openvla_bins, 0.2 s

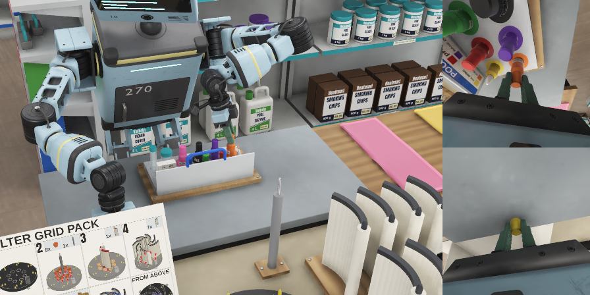R -277 275 1615, 9 95 29, 94 -18 30, 20. L 33 -31 1950, 28 83 48, 17 -54 82, 20. Base. Camera 1142, 2 -83 -55

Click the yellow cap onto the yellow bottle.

131 116 124 128 126 127 31 128 132 131 128 128 128 72 128 128 128
